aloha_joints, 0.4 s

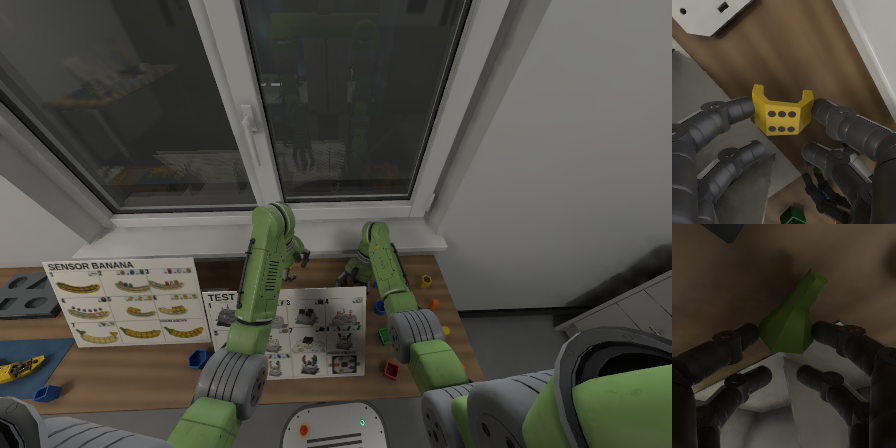R joints -2 6 43 43 146 145 -95, 472 -88 46, -34 36 -87, -71 -70 0, 36, tips 18 -25 146, 18 27 147, -18 17 145, -18 -18 145. L joints -15 -13 69 65 119 149 -87, 509 86 195, 15 -4 -99, 74 -66 14, 38, tips 19 26 147, 18 -28 146, -18 -22 146, -18 23 145. Torso joints 712. Base. Camera 113 -8 800, 68 -7 -73, -10 -100 0
[-0.256, -0.219, 1.211, 1.140, 2.082, 2.595, -1.527, 0.30, 0.019, 0.026, 0.147, 0.018, -0.028, 0.146, -0.018, -0.022, 0.146, -0.018, 0.023, 0.145, -0.043, 0.112, 0.754, 0.743, 2.547, 2.523, -1.651, 0.28, 0.018, -0.025, 0.146, 0.018, 0.027, 0.147, -0.018, 0.017, 0.145, -0.018, -0.018, 0.145, 0.712, 0.000, 0.000, 0.000]

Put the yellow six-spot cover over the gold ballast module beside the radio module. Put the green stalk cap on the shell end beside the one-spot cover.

[-0.256, -0.221, 1.212, 1.141, 2.081, 2.595, -1.527, 0.18, 0.019, 0.022, 0.146, 0.018, -0.022, 0.145, -0.018, -0.022, 0.146, -0.018, 0.023, 0.145, -0.044, 0.147, 0.740, 0.721, 2.545, 2.504, -1.677, 0.16, 0.018, -0.021, 0.145, 0.018, 0.022, 0.145, -0.018, 0.018, 0.145, -0.018, -0.018, 0.145, 0.712, 0.000, 0.000, 0.000]
